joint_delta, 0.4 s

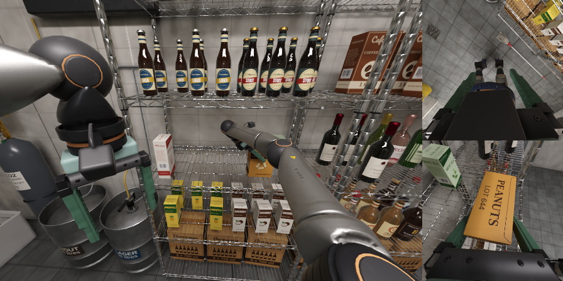R joints 99 53 -105 43 -125 108 110, 418 -663 113, -44 -59 -67, -80 60 -1, 75. L joints 130 -1 -91 77 129 -97 80, 341 -66 249, 0 0 -100, 0 -100 0, 80. Torso joints 382. Camera 109 -61 472, 68 -61 -40, -66 -75 0

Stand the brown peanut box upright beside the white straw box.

R499496500492500500499491
